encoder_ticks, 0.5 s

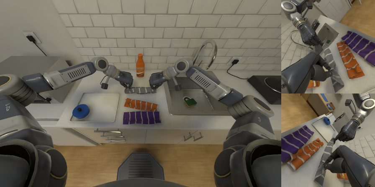R joints 42 73 -78 87 92 -66 -55, 528 -91 1070, 25 0 -97, 1 100 0, 0, tips 15 41 125, 16 56 127, 7 45 63, -10 43 56, -22 42 51. L joints 40 90 -96 84 113 -51 -60, 537 85 1069, 25 0 -97, 0 100 0, 0, tips 14 -39 125, 16 -53 126, 6 -45 62, -10 -43 56, -22 -42 51. Torso joints 684. Base. Head 0 52. Camera 110 0 1539, 62 0 -78, 0 -100 0
2524,2883,1159,3040,3098,1297,1422,0,15,41,125,16,56,127,7,45,63,-10,43,56,-22,42,51,2506,3070,956,3005,3335,1472,1360,0,14,-39,125,16,-53,126,6,-45,62,-10,-43,56,-22,-42,51,684,0,0,2048,2047,2634

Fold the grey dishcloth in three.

2525,2885,1156,3041,3100,1298,1423,0,15,55,122,19,40,121,7,45,63,-10,44,55,-21,41,51,2506,3069,958,3004,3335,1471,1359,0,16,-52,121,18,-40,121,6,-45,62,-10,-43,56,-21,-41,51,684,0,0,2048,2047,2634
